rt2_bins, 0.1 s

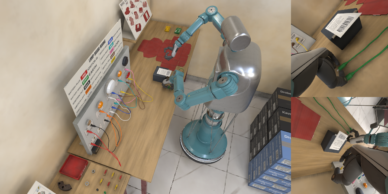R 540 -198 206, 92 7 -38, -32 69 -64, 13, tips 18 27 106, 17 67 108, 6 43 74. L 435 -17 -2, -17 2 -99, -97 15 17, 11, tips 17 -28 107, 18 -65 107, 6 -43 74. Base. Camera 242 1184 1329, 20 -61 -77, -95 -32 0

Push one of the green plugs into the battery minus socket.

0 128 128 128 128 128 128 220 128 128 128 128 128 128 128 128 128 128 128 128 128 128 128 241 128 126 128 128 130 128 128 128 128 128 128 128
